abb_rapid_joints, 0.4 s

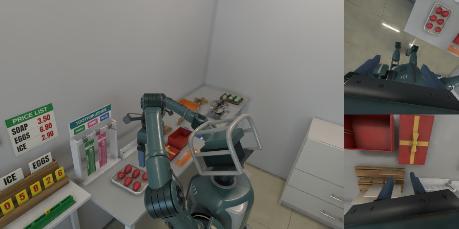R joints 99 50 -88 41 87 -100 -15, 551 -519 150, 0 0 -100, -10 99 0, 44. L joints 163 24 -111 80 -27 114 -123, 294 117 475, 0 0 -100, 0 -100 0, 110. Torso joints 296. Base. Camera -9 734 1040, 31 -81 -50, -92 -39 8
T_ROB_R: MoveAbsJ [98.9,50.1,-87.6,41.3,87.0,-100.3,-14.8], vmax, fine, tool0;
T_ROB_R: g_MoveTo 44.1;
T_ROB_L: MoveAbsJ [162.9,24.0,-111.1,80.2,-26.6,113.6,-122.5], vmax, fine, tool0;
T_ROB_L: g_MoveTo 110.0;
Set_torso [295.9];
Set_base [0.0,0.0,0.0];

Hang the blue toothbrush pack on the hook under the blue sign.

T_ROB_R: MoveAbsJ [98.9,50.1,-87.6,40.9,86.8,-100.1,-15.3], vmax, fine, tool0;
T_ROB_L: MoveAbsJ [162.8,23.7,-111.1,80.0,-26.5,113.6,-122.5], vmax, fine, tool0;
Set_base [0.0,-2.1,-0.5];
